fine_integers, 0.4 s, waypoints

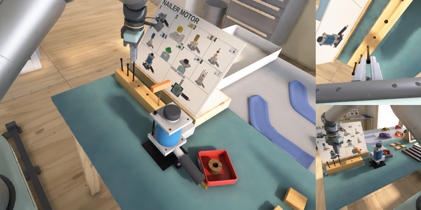R 616 256 991, 0 0 -100, -77 -64 0, 8. Camera 200 -342 1474, 49 51 -71, 78 -62 9
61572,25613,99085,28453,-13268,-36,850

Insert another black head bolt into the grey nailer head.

60684,19458,105556,29097,-11846,21,0
